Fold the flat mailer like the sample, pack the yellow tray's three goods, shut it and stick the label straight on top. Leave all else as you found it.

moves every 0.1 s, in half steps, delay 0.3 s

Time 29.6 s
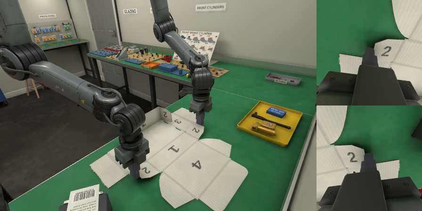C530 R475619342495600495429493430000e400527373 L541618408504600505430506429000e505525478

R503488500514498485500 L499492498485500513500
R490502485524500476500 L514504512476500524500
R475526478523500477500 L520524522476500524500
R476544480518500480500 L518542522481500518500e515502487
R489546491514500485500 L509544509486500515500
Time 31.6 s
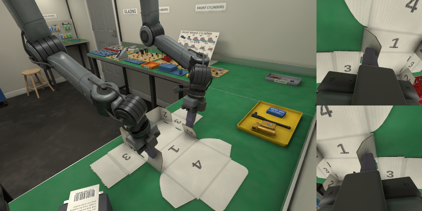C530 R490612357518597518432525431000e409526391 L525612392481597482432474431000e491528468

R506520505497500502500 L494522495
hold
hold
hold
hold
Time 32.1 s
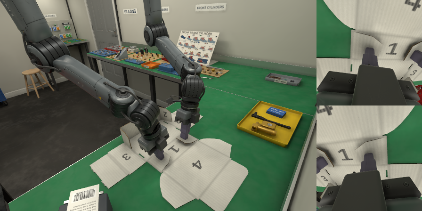C530 R495620362515598515431521431000e412527386 L520620387485598485431479431000e495528467

hold
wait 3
R491478494497500507500 L507476510510500500500
R480456485498500514500 L517452520517502500500
R472446473497498517500 L526440531520502501500
R468444468497498519535 L531438537523502501535
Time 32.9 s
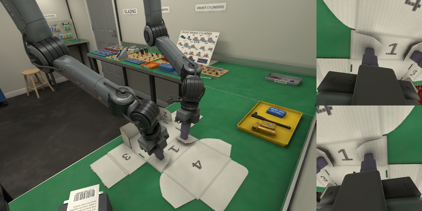C530 R495620362515598515431521431000e412527386 L520620387485598485431479431000e495528467

R474442469495500521500 L525434532524502500500
R488446472497500519500 L514434520523502498500
R505466479499498516500 L501448509519502499500
R518488487498498511500 L495466503514502500500
R514498495 L497482502510500500500
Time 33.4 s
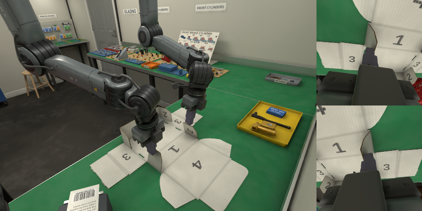C530 R488606356499599511429507430000e407527381 L526604395485599504430492429000e488528461

R504500499
hold
hold
R500520503500502500500 L500502497
R498540504 L500504497
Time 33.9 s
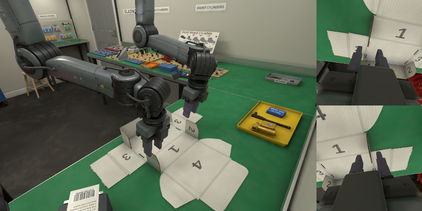C530 R490601352490599509430500429035e411528375 L526596396485598515430500429035e484527455

R496540505 L502502499499502498500
R498530504500500500465
R498518501 L501500502500500500500
hold
hold
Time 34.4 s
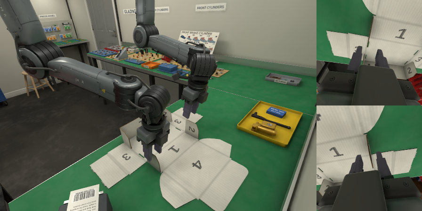C530 R490608353490599510429500429035e413528375 L526596396486598515429500429035e484528455

hold
hold
hold
hold
hold
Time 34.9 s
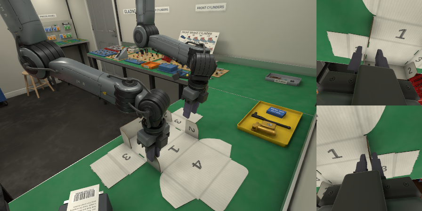C530 R490610353490599510429500429015e413528375 L526596396486598515429500429035e484528455

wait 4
R495496503491500491500
R493492507483500483500
R486492512476500476500
R488490514473500472500
R486492515472500471500
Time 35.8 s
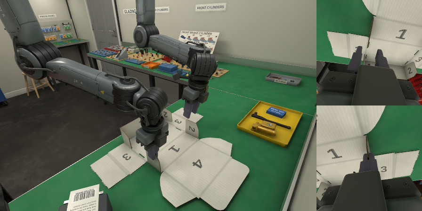C530 R489609354494600505429500429002e411528375 L527596396486598515429500429035e484528455

R485494518469500470500
R485496518469500470500 L500500500
R484498516471498472500
R484500516471498472500
R483502514472500473500 L498504501
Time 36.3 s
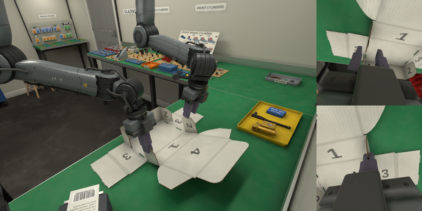C530 R486607357518597482429500430002e391526364 L526596396485598515429500429035e484527455

R488500511477500477500 L495522503
R491500509481498484500 L495542506
R495500503489500491500 L495544506
L495536506498500501465
L497520502
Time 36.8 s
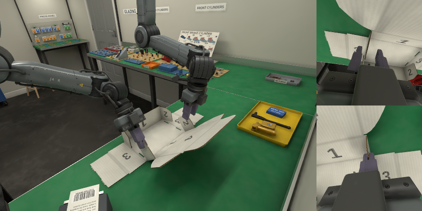C530 R481607362541582459429500430002e387525359 L526599396486598515429500429035e486528457

R502502499
L500500500
hold
hold
hold
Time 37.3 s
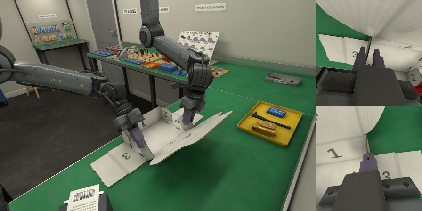C530 R481607362544578456429500430002e387525361 L525606397485598514429499429014e490528460

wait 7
L499500498
L498500497
hold
R502500499499498498500
L499500498
R502500499499498498533
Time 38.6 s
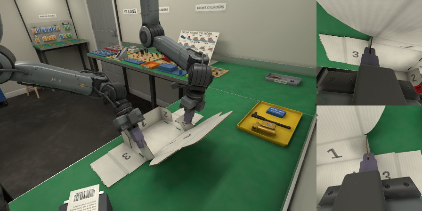C530 R481607362543578455429500430002e388525361 L525606397485598514429500429002e490528460

hold
hold
hold
hold
R498500501
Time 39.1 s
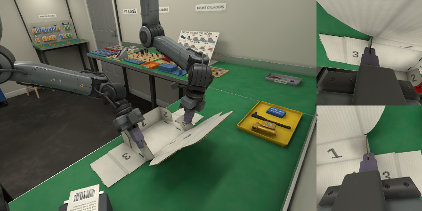C530 R481607362544578456429500430002e387525361 L525606397485598514429500429002e491528460

hold
hold
R497496502
R482476510
R461458515502500499500 L500500500498500497500
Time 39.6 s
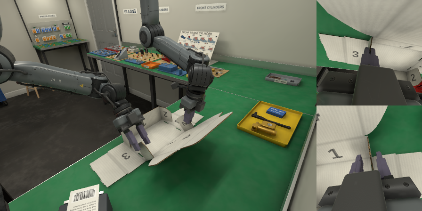C530 R481607362544578455429500429035e388525361 L525606397485598515429500430002e490528459

R437460497509500496500 L496500505490500490500
R420470473518500490465e410450426 L490498510482500481500
R414484453522498487500 L485500513474500474500
R415498445522498487500 L483500514471500472500
R426512442522498487500 L481502515471500472500
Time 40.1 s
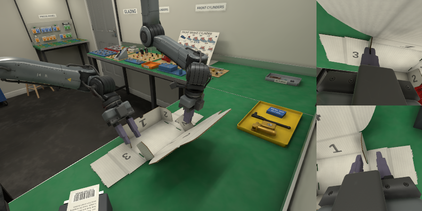C530 R471599363546579459429505429035e379522358 L524606398490599510429500429002e491528463

R432524440522498487500 L480504517472502473500
R439530440522498490500 L481506518472502473500
R442530445520498491500 L482508520472500473500
R455524456516500491500 L487510519472500473500
R464518466513500494500 L488510518471500472500
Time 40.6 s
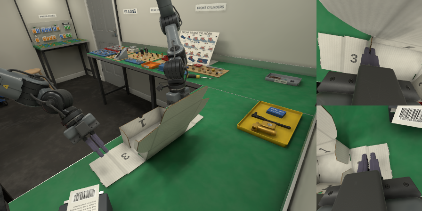C530 R449601347557579477433528432001e358502335 L519606402516598484429500429002e513519492

R479512480507500495500e500486483 L491510516474500474500
R491504491503500498500e503494491 L492508510481500479500
L496504505488498486500
hold
L502502499499500498500
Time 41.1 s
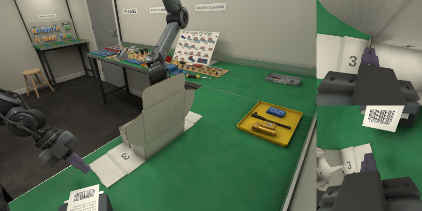C530 R440606338561578486435540436000e355493327 L516608406536586463429499430002e523514495

L502504499
R500502500
R499522498 L503502500496500501500
R497548500 L505502504491500504500
R498556501 L506502505489500508500
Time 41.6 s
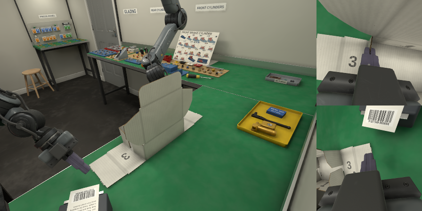C530 R440606338562578487435541436000e355493326 L515609407540582459429499429002e521515494

R498550501498500501500 L506504505489500508500
R506532508 L504504502493500505500
R520512522
R524500524
R518496519
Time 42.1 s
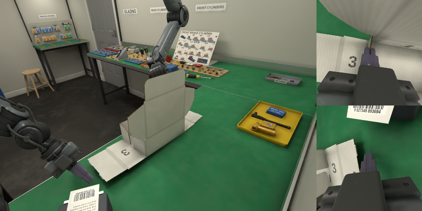C530 R439618338561578486435540436000e359500331 L516609408535581454430490429002e524512497

R515480514
R512460514 L499502498502500496500
R515448519500500500500 L497502495504500492500
R519448521498500501500e491486487 L495502493504502492500
R523450523497500502500e495490489 L495502493504502492500
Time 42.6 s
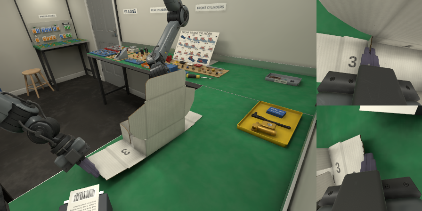C530 R444617342561578486435540435000e360503333 L516609408535581454430490429002e524512498

R525452522497500502518e497494495 L495502493504500492500
R522456521497502502500
R518460519495500503536
R522462521496500505500
R526466526496500505540
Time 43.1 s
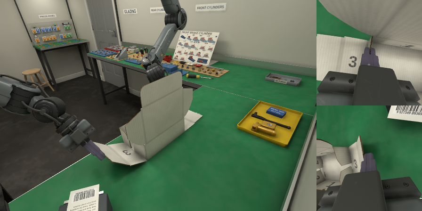C530 R450602348559579484434537435000e357499331 L515609407541582459430500429002e521515495

R531472530495500503500
R531478530497500502523
R531486530498500501500
R531492530
R535496532
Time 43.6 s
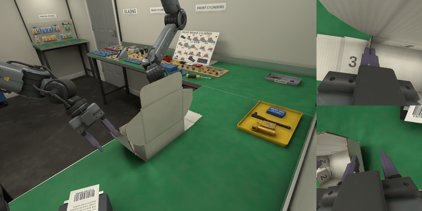C530 R457593355556581481432531433061e358501333 L515609407541582459430499429002e521516494

R536500534e528532527
R538506537e532534529
R538514537e533534533
R534524535e534532535 L499502498499502498500
R532532532
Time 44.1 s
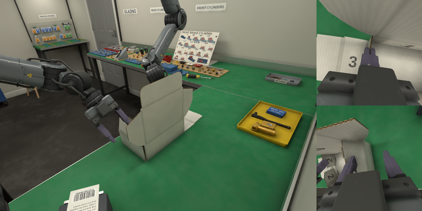C530 R466592364556581480432530433066e363509340 L515609407541582459430499429002e521516494

R531536530
R529538528500500500500
R518538519500500503500
R506536508496500505503
R497534500491500509500
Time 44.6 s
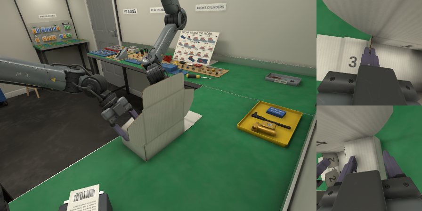C530 R474598372556581480432530433066e372517349 L515609407541582459430500429002e521515494

R494534499486500515495
R492532496484500519500
R491530494482500520483
R489526488481500518500
R488524486483500517475e536512516
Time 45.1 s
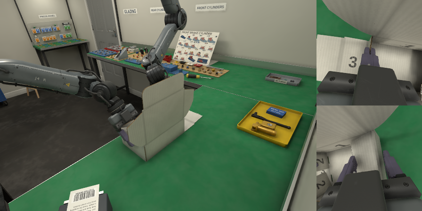C530 R476609374549583473430519431067e379522356 L515609407541582459430500429002e521515494

R484526484488500514500e523508506
R479534480
R479536480496502505490
R480532482496502508490
R481528484494502509490
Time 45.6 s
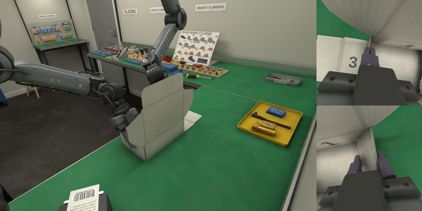C530 R475613373539584463429502429041e387525361 L515609407540582459429500429002e521515494

R481524484494502509490
R484520484494502509490
R484518484493502507490
hold
hold
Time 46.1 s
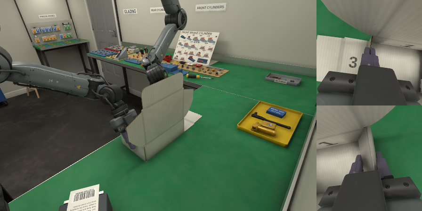C530 R474614372540584464429504429035e386525360 L515609407540582459429500430002e521516494

hold
hold
R486508488494504509510
R488500489492506510506
R490500492492506510500
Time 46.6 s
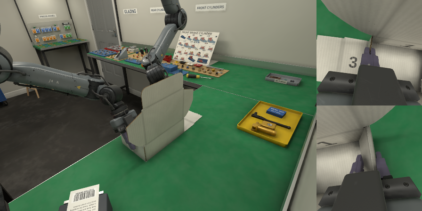C530 R474614372540584464430503429032e386525360 L515609407540582459429500430002e521516494

R493504490
R483522483
R477536477496502505460
R477536477496502505500
hold
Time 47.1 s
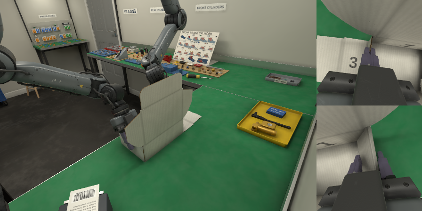C530 R473614371536585461428499430039e388525362 L514609407540582458428499430002e521516494

hold
hold
R482518485
R485514486
hold
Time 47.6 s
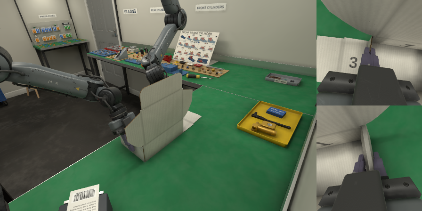C530 R472616370538585463429501430022e386525360 L514609406540582458428499430002e521516494

R486512488
hold
hold
hold
R490518492495504503497
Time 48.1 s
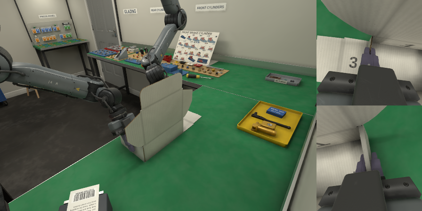C530 R471617369536585462429499430014e386525360 L514609406540582458428499430002e521516494

R490526492
R490534492496504505497
R490542492496504505509
R489548491
R489544491
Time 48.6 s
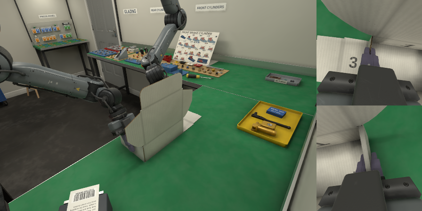C530 R471617369537585462429499430013e386525361 L514609406540582458429499430002e521515494

R489544488
R490542490
R501500502500500500500 L501500502500500500500
R501500502
hold
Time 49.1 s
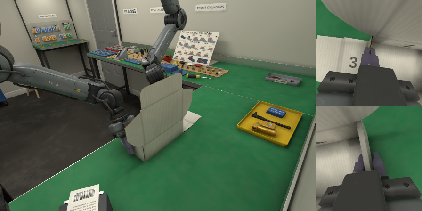C530 R471620370534587465429499430022e386525361 L514609406540582458429499430002e521516494

hold
hold
hold
hold
hold
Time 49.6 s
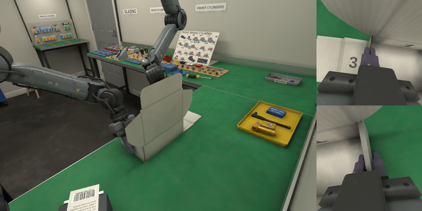C530 R471619370533588466429500429022e386525361 L514609406540582458428499430002e521516494

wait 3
R503514500493502493500
R506520498489502488500
R504524499
R503528500494502495500
R503530500
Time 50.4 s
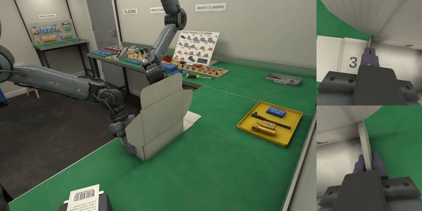C530 R471619370535587464429500430022e386525362 L514609406540582459429499430002e521515494

R503526500492502496508
R502516499491502494500
R502502499
R502492499
R503488500
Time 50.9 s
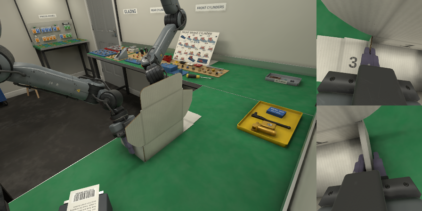C530 R472619370535587465429501430022e386525362 L514609406540582459429499430002e521516494

R501490502
hold
hold
hold
hold
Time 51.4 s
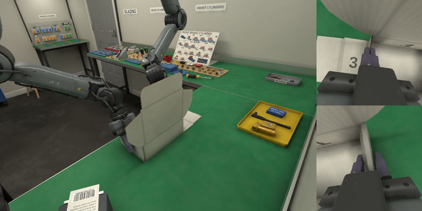C530 R472617370537585462428500430030e386525362 L514609407540582458428499430002e521516494

hold
R500500500
R500500500500500500479 L500502500500500500528
R500500497500498500500
R500500497500496500500 L498496504
R500500497 L489474515
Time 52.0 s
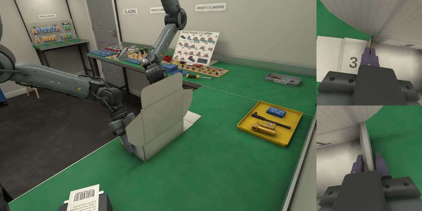C530 R472617370538584461428500430030e386525363 L515609407540582459429499430002e521516494

R501500502500498500500 L484454533
L505458560493500507500
L532470578487498516470
R504502502500500500496 L554482584485498518500e573406566
L561494580484500519500
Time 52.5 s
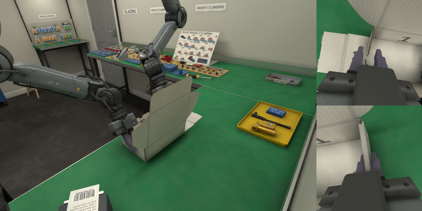C530 R472617370538584462430500429013e386525362 L512602412539582458429498430030e521513498

L570510568483500521500
L575524562485500520500
L575528552485500520500
L568528548487500519500
L555522537490500514500
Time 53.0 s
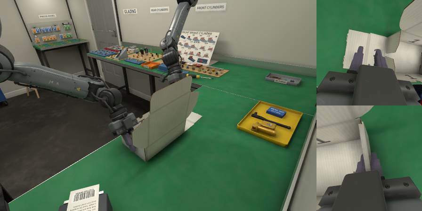C530 R472617370539584462430500429013e386525362 L529601433525581446432475431030e538490514

L538514527494500509500
L519508513496500505500
hold
hold
hold
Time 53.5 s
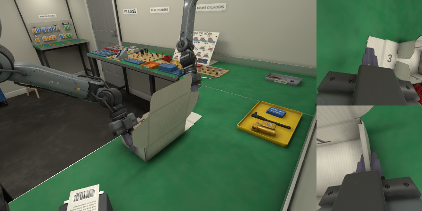C530 R472617370538584462430500429013e386525362 L544606444514578438436460435000e543483515

R499500498505500497500 L499528496
R498500497509500491500e482494478 L499556496
R497500495510500490500 L497558495500498500500
R498500497509500491500 L496546498
R500500500505500494500 L486526488
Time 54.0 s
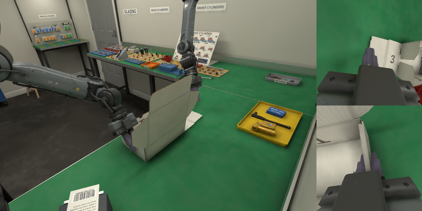C530 R472617370540584464430502429013e385524361 L544611444514577438436459435000e542485515

R500500500503500498500 L477508477e498514487
L478498476
L485492481
R501500502497500502500 L486474488
R503500505496500505500 L485454486
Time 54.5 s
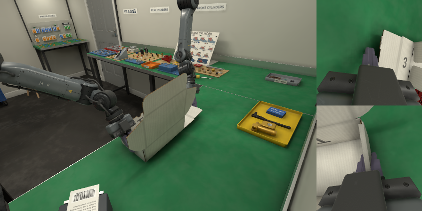C530 R472617369544584468430510429013e382523358 L541619441514577438437459434000e538494510

R506500508496500505500 L485448481502500499500
R505500507496500505500 L481450479
R503500505495500506500 L477450477502500496500
R503500505495500506500 L478452476504500495518
L481458479505500497500
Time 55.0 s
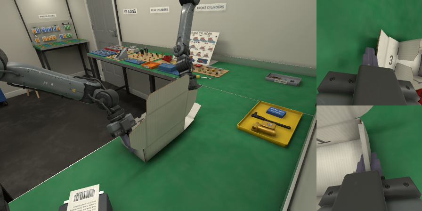C530 R472617369541584464430504429013e384524359 L536609436515578439436461434000e540490512

L482462481505500497536
R499500498 L477464477504500495500
L473466472504500495540
L472474471503500498540
L471482469503500498540
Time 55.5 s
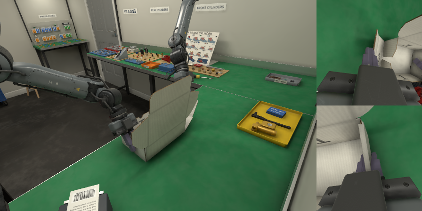C530 R472617370538584462430500429013e386525361 L531597430518580442435466432002e542485515

L471488469500500497529
L468492468
L466498465e490530482
L464502462
L465508461
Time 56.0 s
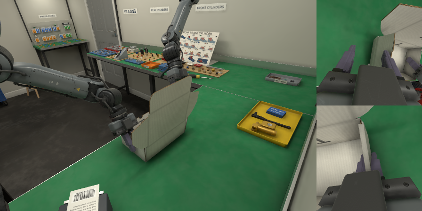C530 R472617370538584462430500429013e386525361 L524591422520581444434469431066e540488514

L464518462
L467526467
L469532470
L472538471
L473540472
